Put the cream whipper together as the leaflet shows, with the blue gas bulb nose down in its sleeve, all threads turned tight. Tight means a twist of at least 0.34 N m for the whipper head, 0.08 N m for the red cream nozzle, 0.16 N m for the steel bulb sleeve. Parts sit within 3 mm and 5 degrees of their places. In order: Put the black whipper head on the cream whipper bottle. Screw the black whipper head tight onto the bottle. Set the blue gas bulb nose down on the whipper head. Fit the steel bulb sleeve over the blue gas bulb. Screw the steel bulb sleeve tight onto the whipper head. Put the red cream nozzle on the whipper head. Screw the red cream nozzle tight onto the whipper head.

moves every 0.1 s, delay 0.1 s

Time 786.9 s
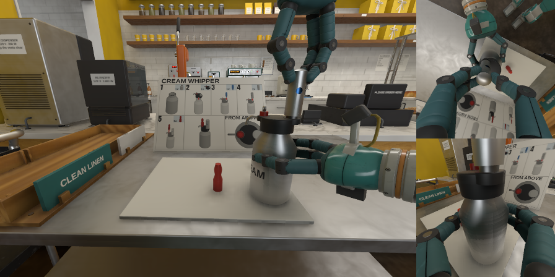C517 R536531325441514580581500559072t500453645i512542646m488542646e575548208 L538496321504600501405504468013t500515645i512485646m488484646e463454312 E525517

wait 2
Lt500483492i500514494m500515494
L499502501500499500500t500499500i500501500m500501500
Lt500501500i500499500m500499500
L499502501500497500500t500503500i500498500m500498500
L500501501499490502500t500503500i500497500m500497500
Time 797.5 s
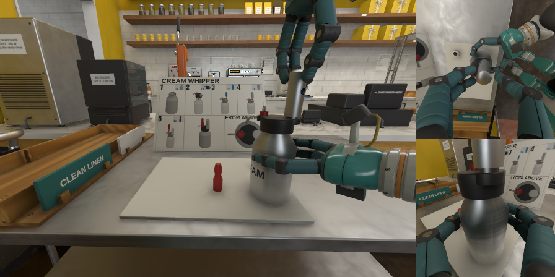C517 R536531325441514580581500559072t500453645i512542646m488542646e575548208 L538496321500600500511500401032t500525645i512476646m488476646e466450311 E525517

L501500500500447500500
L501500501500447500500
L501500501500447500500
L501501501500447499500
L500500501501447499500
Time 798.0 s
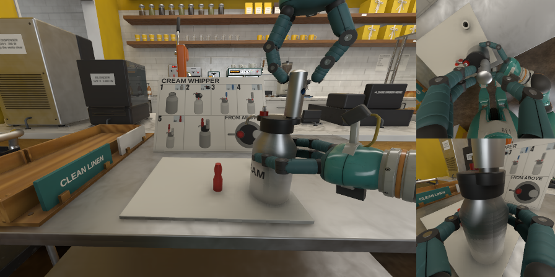C517 R536531325441514580581500559072t500453645i512542646m488542646e575548208 L539496321500600500589500453033t500526645i512476646m488475646e466448310 E525517

L500500501500447500500
L500500501500447500500
L500500501500447500500
L499500501500447500500e499491497
L499500501500447500500
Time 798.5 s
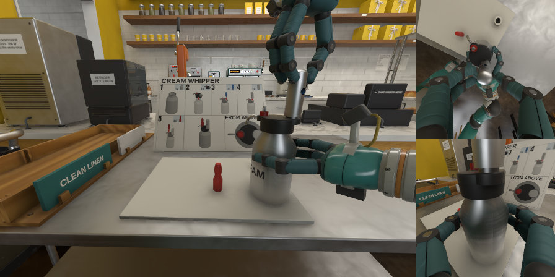C517 R536531325441514580581500559072t500453645i512542646m488542646e575548208 L539496322500600500588500548033t500526645i512476646m488475646e466446309 E525517

L499499501500447500500
L499500501500447500500
L499500501500447499500
L499500500500447499500
L499500500500447500500
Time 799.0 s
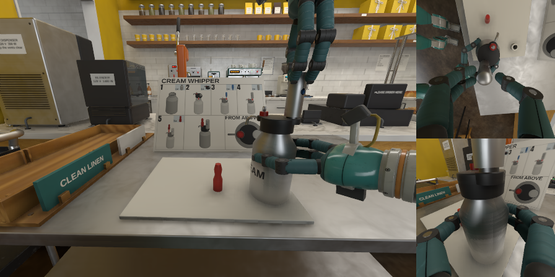C517 R536531325441514580581500559072t500453645i512542646m488542646e575548208 L538496322500600500509500600033t500526645i512476646m488475646e465442308 E525517

L499500499500447500500
L499500499500447500500
L499500499500448500500
L500500499500448500500
L500500499500450500500e500490495
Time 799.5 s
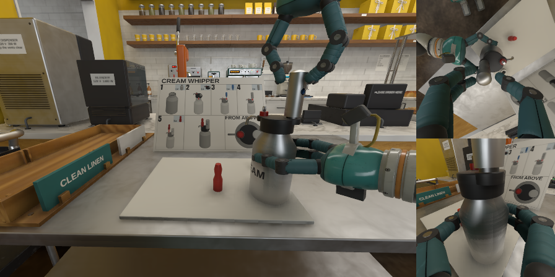C517 R536531325441514580581500559072t500453645i512542646m488542646e575548208 L538496322500600500422500563033t500526645i512476646m488475646e465438307 E525517

L500500499500460500500
L500500500500472499500
L500500500500485500500
L500500500500495500500
hold
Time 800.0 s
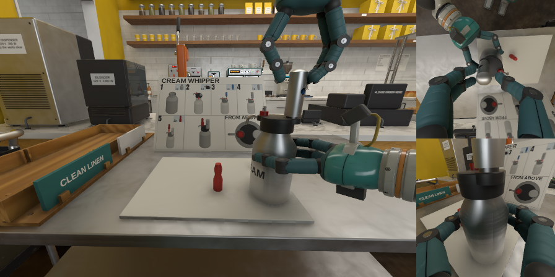C517 R536531325441514580581500559072t500453645i512542646m488542646e575548208 L538496322500600500401500514033t500526645i512476646m488475646e465435305 E525517

hold
L499500500500500500500t500497500i500503500m500503500
L499500501500499500500t500496500i500504500m500504500
hold
Lt500496500i500504500m500504500
Lt500496500i500504500m500504500
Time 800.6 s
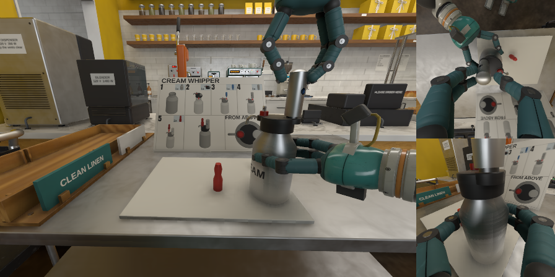C517 R536531325441514580581500559072t500453645i512542646m488542646e575548208 L538496322500600500401500513027t500522645i512479646m488478646e465435305 E525517

Li500504500m500504500
Lt500496500i500499500m500499500
Lt500496501i500499500
Lt500501500i500501500m500501500
L500500500500502500500t500489495i500513496m500513496
L500500500500510500500t500477488i500522491m500523491
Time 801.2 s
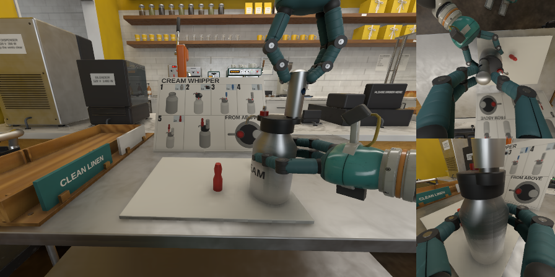C517 R536531325441514580581500559072t500453645i512542646m488542646e575548208 L538496322500600500401500513021t500517646i512480647m488479647e465435305 E525517

L500500500500521500500t500472485i500524490m500525490
L500500500500535500500t500472484
L500499501500547500500t500472484i500523490m500523490
L500499501500552501500t500471484m500523490
L501499500500553501500t500471483i500524489
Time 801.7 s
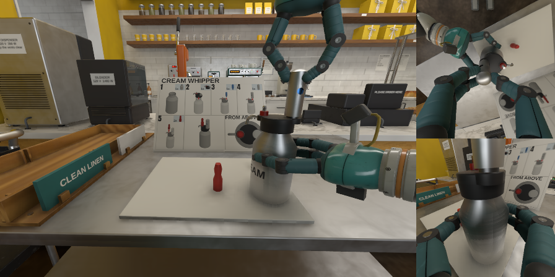C517 R536531325442514580581500559072t500453645i512542646m488542646e575548208 L538496322500600500418500558015t500515644i512483646m488483646e465437306 E525517

L501499500500553501500m500524489
L501499500500553500500t500470482i500525489m500525489
L501499500500553500500
L501499499500553500500i500526488
L501500499500553500500
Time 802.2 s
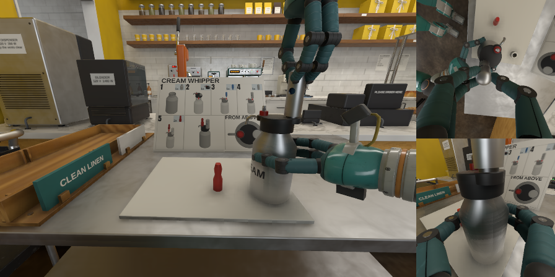C517 R536531325442514580581499559072t500453645i512542646m488542646e575548208 L538496322500600500503500600015t500515644i512484646m488483646e465442308 E525517

L501500499501553500500
L500500499501553500500
L500500499500553501500e501502500
L500500499500553501500
L500500499500553500500
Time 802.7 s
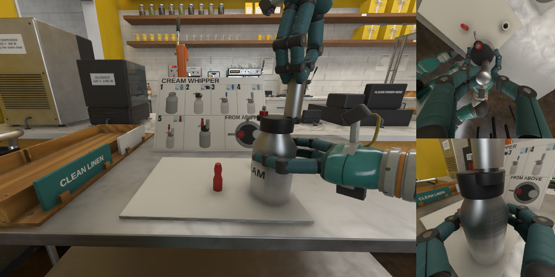C517 R536531325442514580581499559072t500453645i512542646m488542646e575548208 L539496322500600500584500554014t500515644i512484646m488483646e466445309 E525517

L500500499500554500500
L499500499500553500500
L499500499500553500500
L499500499500553500500
L499500499500553500500
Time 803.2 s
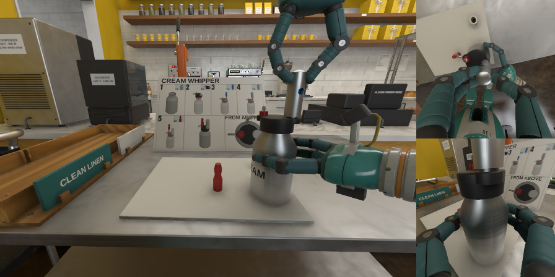C517 R536531325442514580581499559072t500453645i512542646m488542646e575548208 L539496322500600500591500459014t500515644i512484646m488483646e466448310 E525517

L499500499500554500500
L499500500500553500500
L499500500500552500500
L499500500500553501500
L498500500500553501500
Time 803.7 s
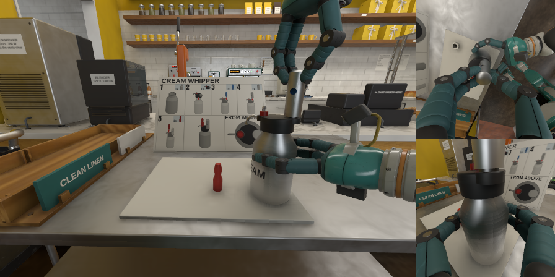C517 R536531325442514580581500559072t500453645i512542646m488542646e575548208 L538496321500600500517500402014t500515644i512484646m488483646e465450311 E525517

L499500500500553500500
L499500501500553500500
L499500501499553501500
L499500501499551501500
L499500501500541500500
